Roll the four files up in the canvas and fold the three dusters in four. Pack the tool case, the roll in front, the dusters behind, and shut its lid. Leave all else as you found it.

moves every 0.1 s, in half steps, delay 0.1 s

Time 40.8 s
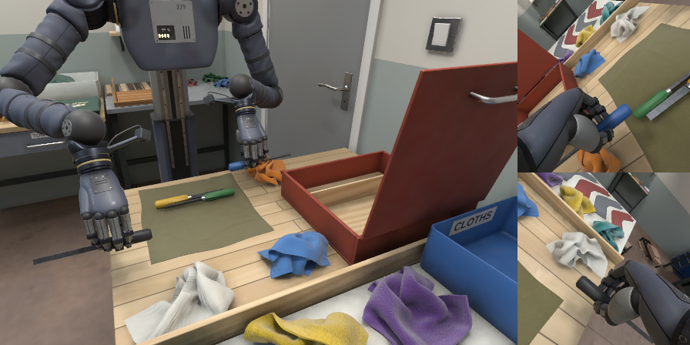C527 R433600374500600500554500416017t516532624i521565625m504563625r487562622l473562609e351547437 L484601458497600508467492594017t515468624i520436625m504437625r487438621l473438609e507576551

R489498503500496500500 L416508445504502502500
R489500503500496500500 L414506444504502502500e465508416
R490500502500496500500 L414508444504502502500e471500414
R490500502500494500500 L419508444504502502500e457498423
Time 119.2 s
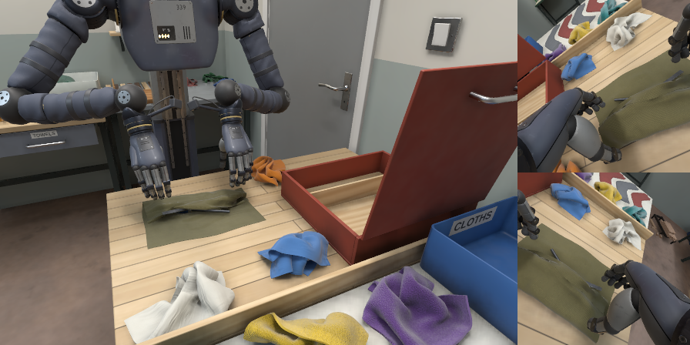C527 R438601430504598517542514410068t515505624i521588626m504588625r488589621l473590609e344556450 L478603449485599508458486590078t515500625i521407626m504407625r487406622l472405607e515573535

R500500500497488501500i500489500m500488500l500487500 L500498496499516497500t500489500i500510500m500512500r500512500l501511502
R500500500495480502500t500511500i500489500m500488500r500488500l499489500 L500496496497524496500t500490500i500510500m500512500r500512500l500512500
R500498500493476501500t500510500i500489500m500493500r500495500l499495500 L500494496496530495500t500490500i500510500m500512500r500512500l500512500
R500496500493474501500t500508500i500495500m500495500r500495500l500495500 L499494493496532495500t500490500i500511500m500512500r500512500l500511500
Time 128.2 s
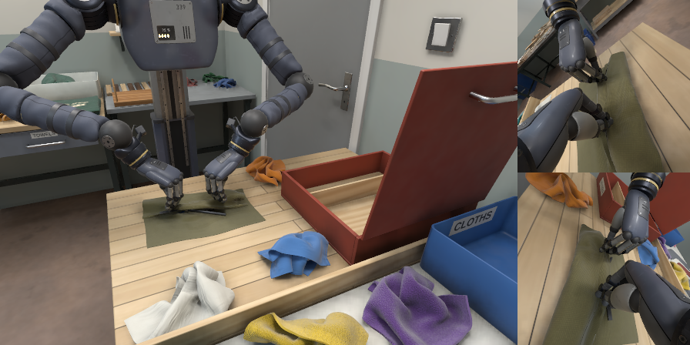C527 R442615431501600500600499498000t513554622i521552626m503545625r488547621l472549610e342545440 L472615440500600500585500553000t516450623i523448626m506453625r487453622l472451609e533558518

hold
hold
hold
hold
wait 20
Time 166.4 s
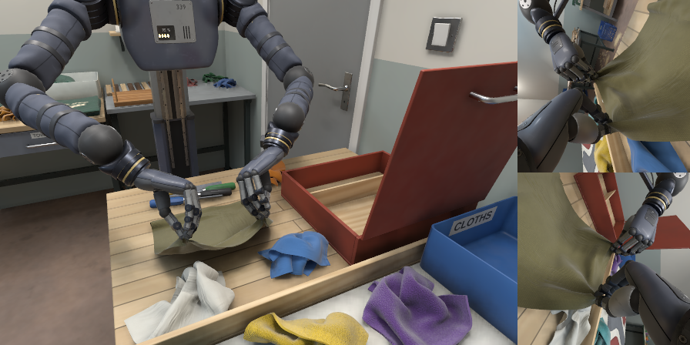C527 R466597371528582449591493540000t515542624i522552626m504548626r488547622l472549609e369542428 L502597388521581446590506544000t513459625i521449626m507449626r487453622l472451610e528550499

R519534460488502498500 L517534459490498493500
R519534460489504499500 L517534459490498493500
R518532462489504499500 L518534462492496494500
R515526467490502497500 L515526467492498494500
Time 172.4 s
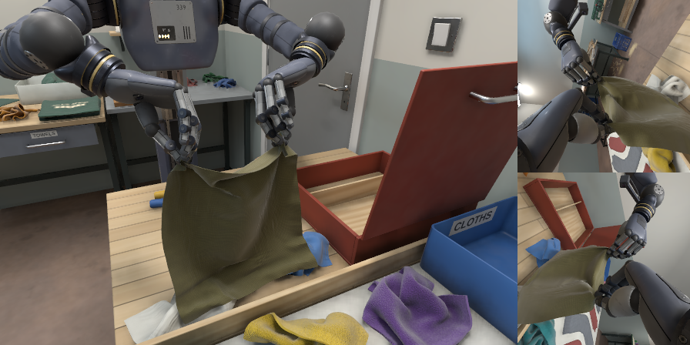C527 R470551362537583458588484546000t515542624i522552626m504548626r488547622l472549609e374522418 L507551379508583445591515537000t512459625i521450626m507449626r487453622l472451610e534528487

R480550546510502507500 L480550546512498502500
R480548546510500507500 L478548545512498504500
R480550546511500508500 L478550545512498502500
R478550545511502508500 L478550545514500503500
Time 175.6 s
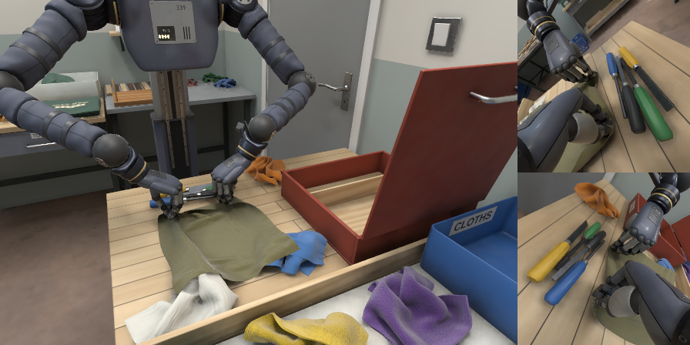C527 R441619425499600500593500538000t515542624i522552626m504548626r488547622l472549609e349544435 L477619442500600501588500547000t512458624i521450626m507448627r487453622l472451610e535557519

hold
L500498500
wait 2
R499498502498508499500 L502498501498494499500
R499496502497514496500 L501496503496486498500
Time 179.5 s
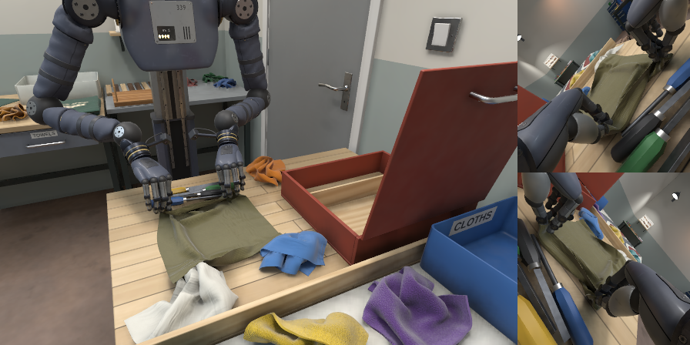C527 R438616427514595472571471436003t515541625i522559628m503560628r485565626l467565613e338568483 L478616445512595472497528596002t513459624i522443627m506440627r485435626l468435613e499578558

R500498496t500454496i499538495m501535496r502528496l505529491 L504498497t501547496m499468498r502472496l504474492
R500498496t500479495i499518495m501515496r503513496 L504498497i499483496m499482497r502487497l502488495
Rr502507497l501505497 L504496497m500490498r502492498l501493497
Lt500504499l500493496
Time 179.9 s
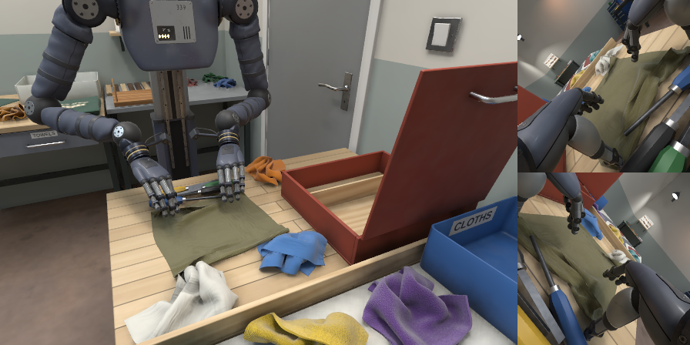C527 R438616426514595472571471436096t515489623i521602626m504606625r487604622l472603603e338568482 L479616444512595472497528596096t515512623i521394624m504396626r487397623l472401605e499578557

R500498500t500499500 Lm500498499
Rr500501500 Lt500501500r500499499
Lt500499500
Ll500497498
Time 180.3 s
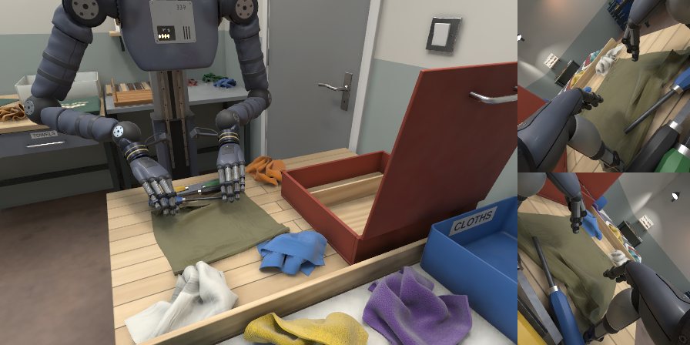C527 R438616426514595472571471436096t515488623i521602626m504606625r487607621l472604602e338568482 L479615444512595472497528596096t515513623i521394624m504394625r487393622l472399604e499578557

hold
hold
hold
R498490499504502500500 L502490501503498504500
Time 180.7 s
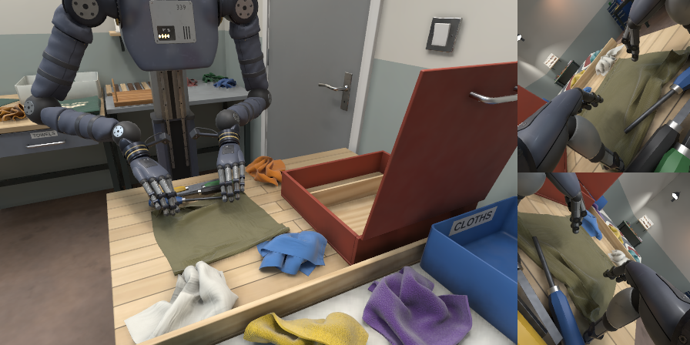C527 R438616426514595472571471436096t515488623i521602626m504606625r487607622l472604602e338568482 L479615444512595472497528596096t515513622i521394624m504394625r487393621l473399604e499578557

R498478499511504501500 L504478502505496507500
R498466499516504499500 L505466503510494512500
R496460500521504500500 L505458503514494516500
R495456506525506500500 L501456507518494518500
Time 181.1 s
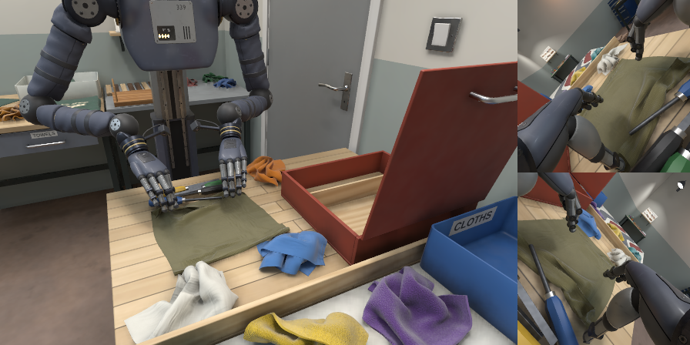C527 R437609426513598482569478431096t515488623i521602626m504606625r487607622l472604602e337566476 L479609445505598479491521597096t515513622i521394624m504394625r487393621l473399604e501578554

R494460515525510500500 L494460515518492518500
R494468529522512498500 L488470523513490518500
R492476537517514498500 L483478527509488514500
R491484543514514499500 L480484530508488511500e483502511
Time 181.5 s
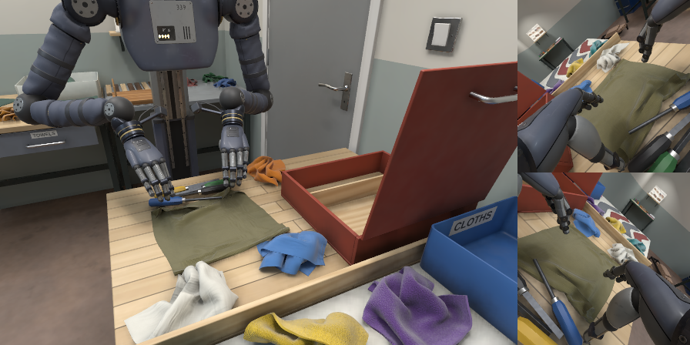C527 R435602433513599499562490422096t515488623i521602626m504606625r487607622l472604602e337565476 L476602451493599489481509598096t515513622i521394624m504394625r487393621l473399604e500578553

R493490544514514499500 L479488532508488511500
R493492544514514499500 L480492530508490511500
R494492542513512498500 L480494530508490511500
R493494535510510498500 L482494525506492510500
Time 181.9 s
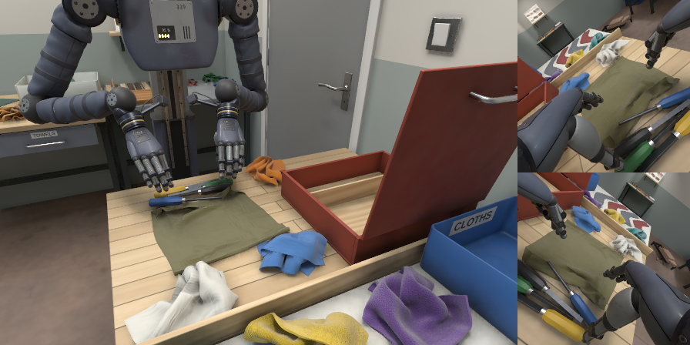C527 R434600442515599507554497416096t515488623i521602626m504606625r487607622l472604602e337567482 L471600457485599494473502596096t515513622i521394624m504394625r487393621l473399604e495578557

R494496524507508499500 L486494518505494507500
R498498512504504500500 L494496508503496504500
hold
hold
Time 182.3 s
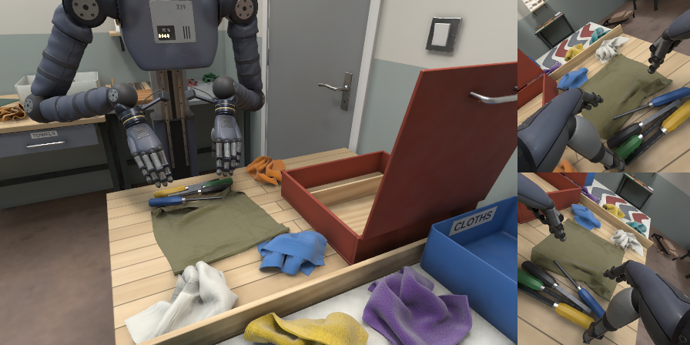C527 R433600445516598509551500414096t515488623i521602626m504606625r487607622l472604602e337567484 L470599459483598495471500596096t515513622i521394624m504394625r487393621l473399604e493578558

hold
hold
hold
hold
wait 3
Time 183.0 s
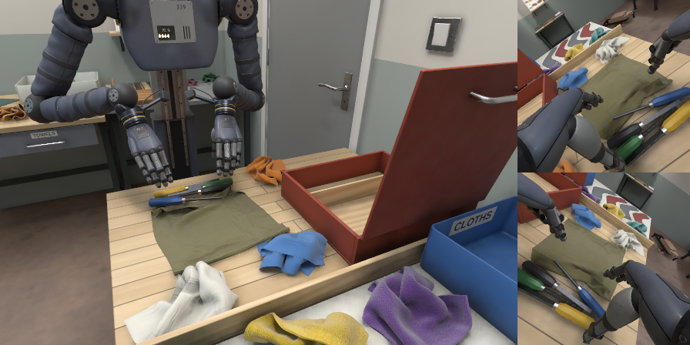C527 R433600445515598509552500414096t515488623i521602626m504606625r487607622l472604602e337567484 L470599459483598495471500596096t515513622i521394624m504394625r487393621l472397603e493578558

hold
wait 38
R486506504500502504500e489494499 L512508502500498496500
R470514509498504508500 L525516504499494493500
R451524512497506510500 L539524507501490489500
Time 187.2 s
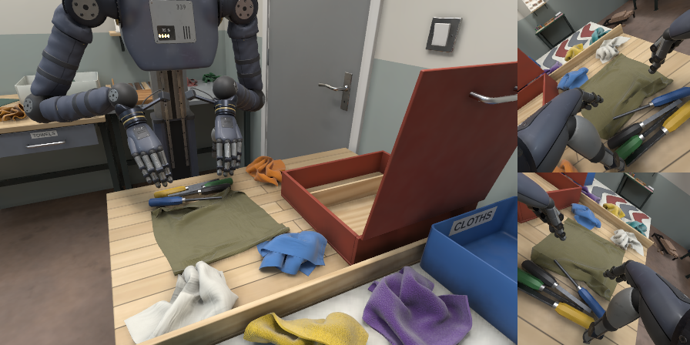C527 R431601445514599509551501414096t515488623i521602626m504606625r487607622l472604602e334566485 L472601459485599495470500595096t515513622i521394624m504394625r487393621l472397603e494578559

R438530515495508513500 L552530509501488485500
R432532518494508515500 L557534507501488485500
R434534517495510513500 L555536507501488485500
R445536514498508512500 L547536505500490487500
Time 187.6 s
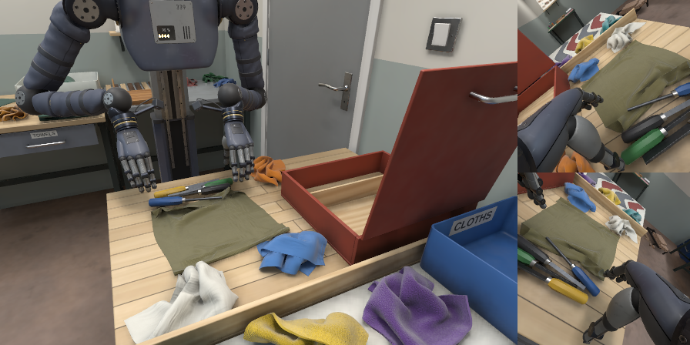C527 R418607448505600505546502411096t515488623i521602626m504606625r487607622l472604602e325560492 L483607461495600495462503592096t515513622i521394624m504394625r487393621l472397603e496577563

R460540511497506510500 L532540503501492489500
R478544507 L515544501
R495544504 L503542499
R509532500 L493532496
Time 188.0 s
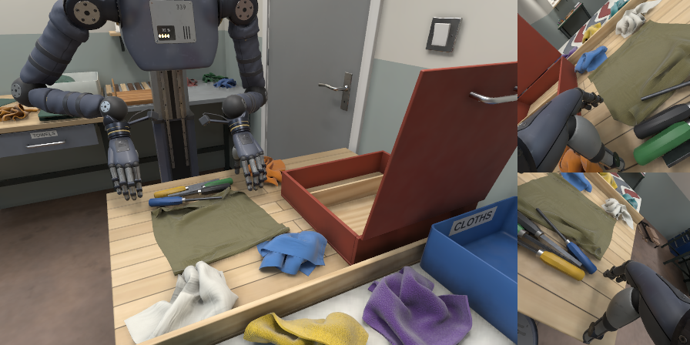C527 R410616450499600503542503409096t515488623i521602626m504606625r487607622l472604602e323559496 L489616461502600496458505591096t515513622i521394624m504394625r487393621l472397603e496577565

R516520499 L486520493
R523508499 L482508491
R523502499 L482502491
R523500499e521516491 L482500491
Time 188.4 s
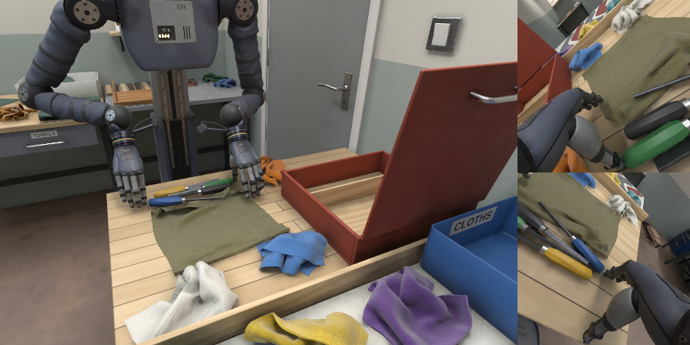C527 R414620450499600503542503409096t515488623i521602626m504606625r487607622l472604602e328562497 L486620460502600495458505591096t515513622i521394624m504394625r487393621l472397603e493578563

R521496500 L482496491
R513480498 L488482493e498502490
R508466497 L492466498
R519466494503496495500 L482464504499504506500
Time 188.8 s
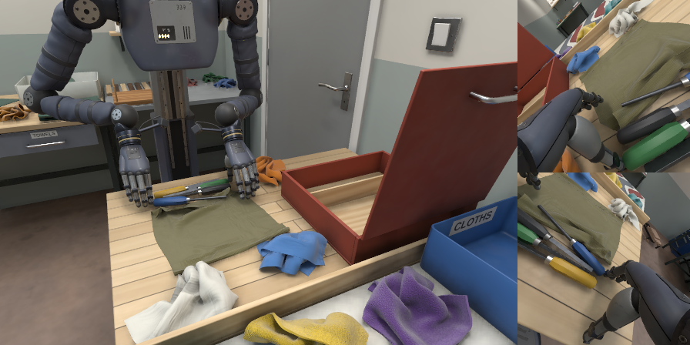C527 R418617450499600503542503409096t515488623i521602626m504606625r487607622l472604602e330564495 L483617458502600495458505591096t515513622i521394624m504394625r487393621l472397603e492578561

R535476489504492488500 L465474506498508512500
R550486483504490484500 L451488508500510518500
R557496482506488480500 L442496508499512520500
R549500485507490483500 L449500507498510517500
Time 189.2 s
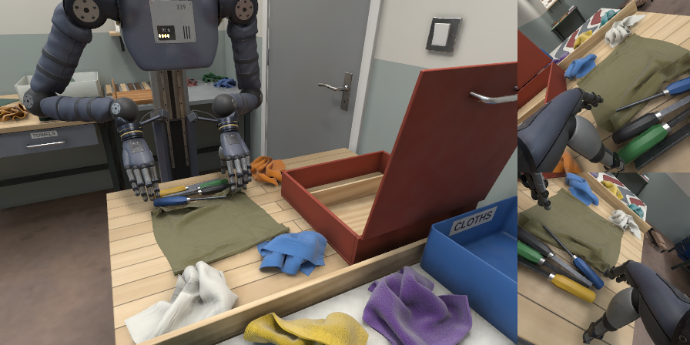C527 R426613448508599506547502412096t515488623i521602626m504606625r487607622l472604602e334566490 L475613459492600495463502593096t515513622i521394624m504394625r487393621l472397603e490578562

R535500489504494488500 L463500505500508513500
R519500494501496494500 L480498503500504509500
hold
L500500500
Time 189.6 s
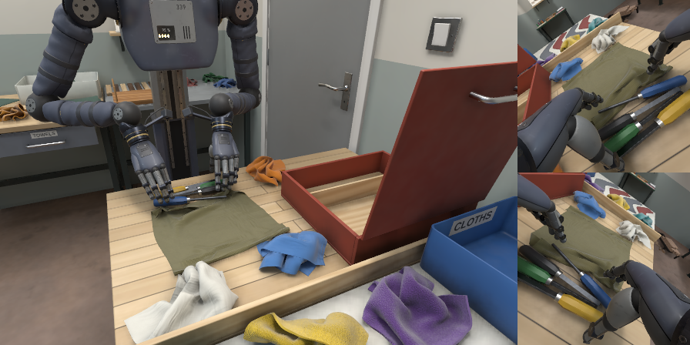C527 R433613446515598509552500414096t515488623i521602626m504606625r487607622l472604602e336567487 L467612460483598495467500595096t515513622i521394624m504394625r487393621l472397603e490578563

hold
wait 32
Rt500501500i500502499m500499500r500499500 Lt500497501i500501500m500501500r500501500l500501501
R502510501t500505501i500498500m500495500r500495500l501497502 L500502500t500494502i500505501m500505500r500506500l500503502
R502520501t500504501 L499506502i500505501
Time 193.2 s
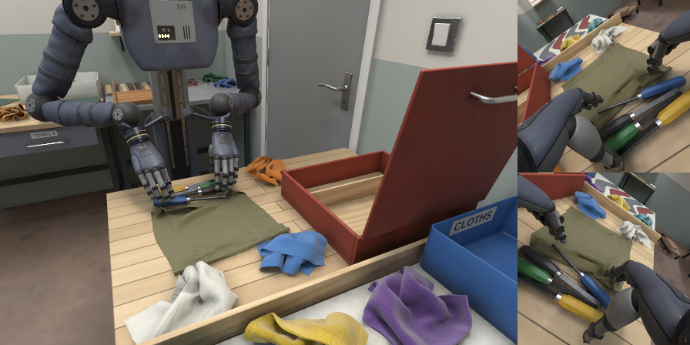C527 R433613446515598509552500414096t515489623i521599626m504605625r487605622l472604602e336567488 L467613460483598494467500594096t515510623i521396625m504395625r487395621l472398604e490578563

R502526501t500509501m500495500r500495500 L498508504t500493502i500504501m500501500
R502526501m500495500r500495500l500497502 L496508503t500499500m500502500
R501520503t500506500m500495500r500495500l500496502 L496506503
R499514502t500505500i501507498m500495500r500495500 L498506504
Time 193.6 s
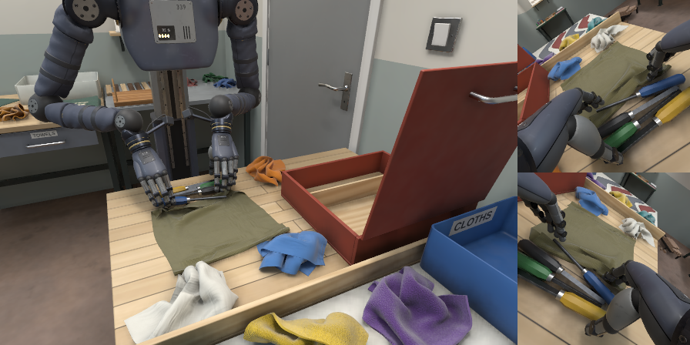C527 R433619446515598509552500414083t515498624i520595627m504598625r488598622l472599605e337568489 L467614461483598494467500594092t515506624i521400625m504399625r487399621l473401605e489578564

R498508504t500505500i501508498m500495500r500495500 L498506504
R497506505t500506500m500495500r500495500l500498501 L498504504
R498502508t500505500m500495500r500495500 L498502504
R496502507t500505500m500495500r500495500l500498501
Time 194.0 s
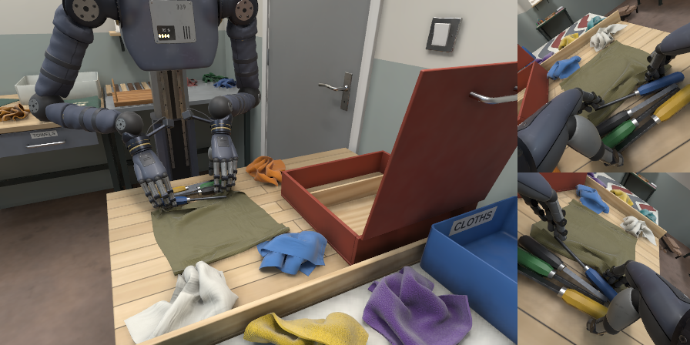C527 R433620447515598509552500414078t515504624i521603625m504592625r488592621l472597606e336568490 L467615461483598495467500594092t515507624i521400626m504399625r487399621l473401605e489578565

R497500505t500505500m500495500r500495500l500496502 L499502502
R497500505t500505500i500501500m499500500r500495500
R497500505t500504500m500501500r500495500l500496502 L499502502
R497500505t500504500r500495500l500496501
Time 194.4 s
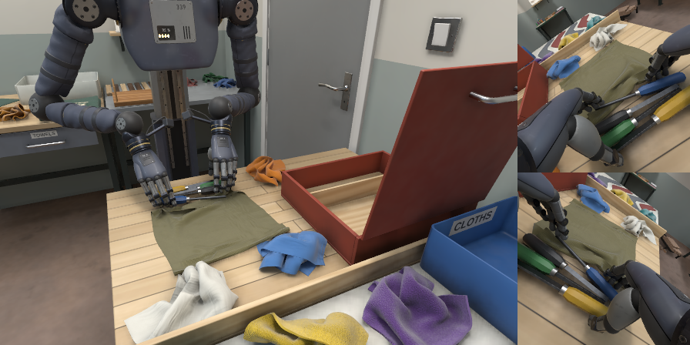C527 R432620448515598509552500414072t515510624i521603625m504591625r488585621l473592608e336568491 L466616462483598495467500594092t515507624i521400626m504400625r487399621l473401605e489577565

R498500504t500504500r500495500l500496501
Rt500504500r500495500l500495501
Rt500503500i500499500m500499500r500508500l499506498
Rt500508500i500497501m500497500r500509500
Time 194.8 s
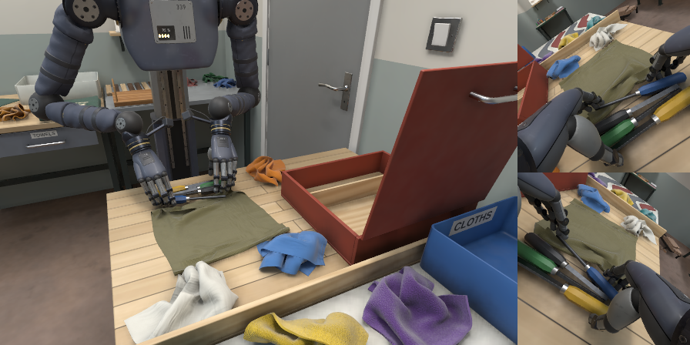C527 R432620449515598509552500414069t515512624i521600626m504591625r488586622l473587610e335568491 L466616462483598495467500594092t515507624i521400626m504400625r487399621l473401605e489577565

Rt500513499i499494502m500496500
Rm500495500
Rt501511499i500495501m500494500r500498500l499500500
Rt501509499i500495500m500493500r500498500l500498501
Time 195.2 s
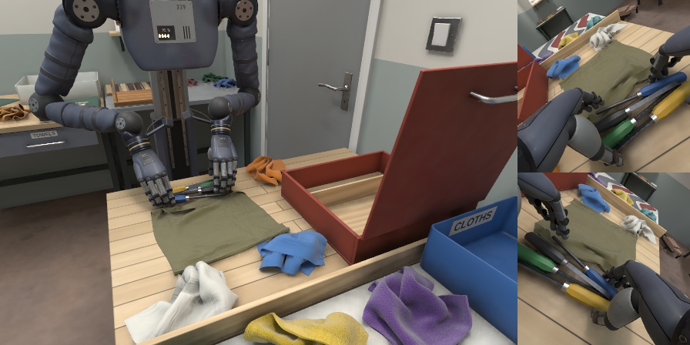C527 R432620449515598509552500414057t515520624i521596627m504589625r488592622l472592608e335568491 L466616462483598495467500594092t515507624i521400626m504399625r487399621l473401605e489577565

hold
Rm500492499r500498500l500499500
Rt500509498i500497500m500492499l500498500
Rr500498500
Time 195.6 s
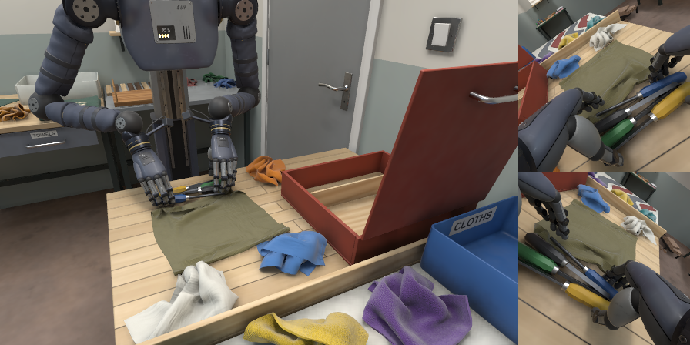C527 R432620449515598509552500414054t516521624i521593627m504587625r488589622l473588609e335568491 L466616462483598494467500594092t515507624i521400626m504399625r487399621l473401605e489577565

Rt500510498r500498500
Ri500498500m500492500r500498500
Rr500498500
Ri500498500r500498500l500499500
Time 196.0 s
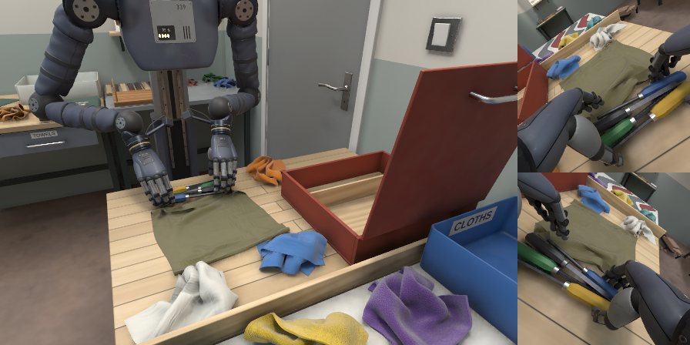C527 R432620449515598509552500414053t516522624i521592627m504587626r488586622l473588609e335568491 L466616462483598494467500594092t515507624i521400626m504400625r487399621l473401605e489577565

Rm500492499r500498500
Rr500498500
Ri500498500r500498500
Rm500492499
hold
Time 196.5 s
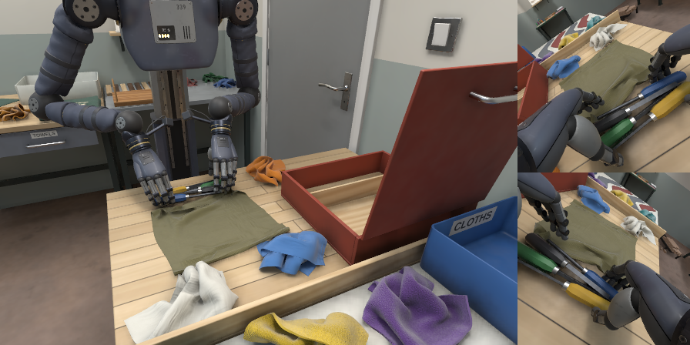C527 R432620448515598509552500414052t515522624i521591626m504587625r488584622l473587609e335568491 L466616462483598494467500594092t515507624i521400626m504399625r487399621l473401605e489577565

Rt500510498m500492499
hold
Ri500498500m500492499
Ri500497500r500499500l500499500
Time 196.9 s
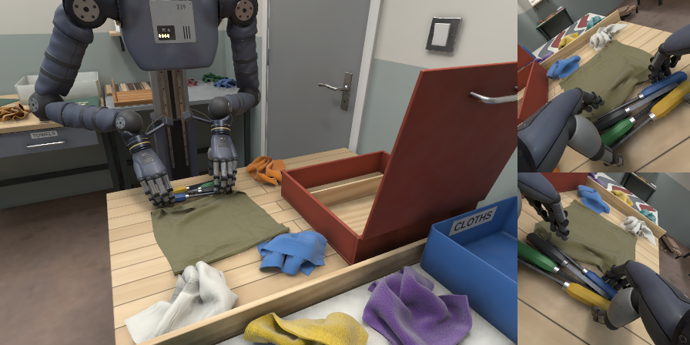C527 R432619449515598509552500414050t516523623i521590626m504586625r488584622l473587609e335568491 L466616462483598494467500594092t515507624i521400626m504399625r487399621l473401605e489577565

hold
Rr500499500
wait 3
Rt499509499
hold
Rr500499500
Rm500492499
